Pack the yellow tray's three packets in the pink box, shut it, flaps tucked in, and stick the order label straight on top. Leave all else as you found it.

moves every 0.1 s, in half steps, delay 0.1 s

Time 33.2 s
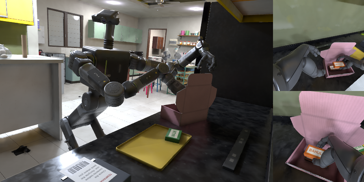C513 R578573500544585529555500417041t515517624i524574626m506573625r490542556l478542551e478562469 L612524538452574454431500572060t515491624i524416626m506416625r490460566l479461560e575539619

R496546498
R498530499t499509499i500496499m500495499r500501500
R497516501t500503500i500499500m500498500
R497506501t500499500i500501500m500501500r500499500
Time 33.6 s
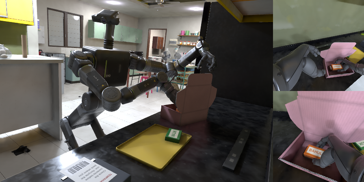C513 R578582499544585529555500417042t515517624i524574625m506573625r490542556l478542551e476566469 L612524538452574454431500572060t515491624i524416626m506416625r490460566l479461560e575539619

Rt501499500i500502500m500501500r500499500
Rt500498500i500502500m500502500
Rt500498500i500503500m500502500
Rt500495500i500506500m500506500r500500501l500499501
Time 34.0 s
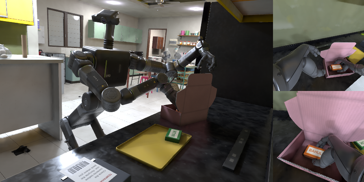C513 R578583499544585529555500417047t515514624i524576626m506576626r490542556l478542551e476566470 L612524538452574454431500572060t515491624i524416626m506416625r490460566l479461560e575539619

Rt500497500r500498503
Rt500499500r500499506l501498505
R498472499t500501500i500501500r500499504l501499504e509480495
R498426499r500500503l501498504e521460492
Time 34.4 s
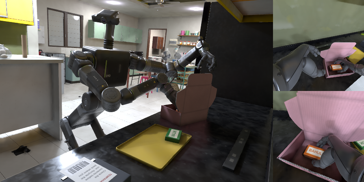C513 R578582499544585529555500417054t515512624i524581626m506581626r490540561l478540555e476566469 L612524538452574454431500572060t515491624i524416626m506416625r490460566l479461560e575539619

R484398491500498500500t500496500i500505500m500506500r500500502l500499504e517450481
R459402478500494500500t500493500i500507500m500508500r500500502
R433430458499492502500r500500502
R412462442499490502500r500500502l501501501
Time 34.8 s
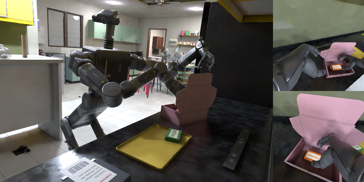C513 R572565496543585530557500418066t515506625i524587626m506588626r490540564l478539559e475558463 L612524538452574454431500572060t515491624i524416626m506416625r490460566l479461560e575539619

R398482434499488502500r500500502e415508431
R392492432499486502500i500501500r500500502e402510429
R396494429497484501500e395506435
R402498425497484501500e390506442
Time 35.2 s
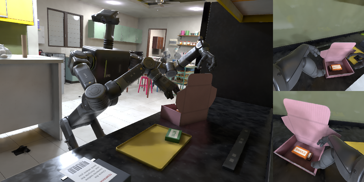C513 R552562483540586533564499423069t515505624i524588626m506589626r490540566l479539559e457560450 L612524538452574454431500572060t515491624i524416626m506416625r490460566l479461560e575539619

R418500412499480502500
R440506398498474504500
R471514385497470503500
R501520381497468503500
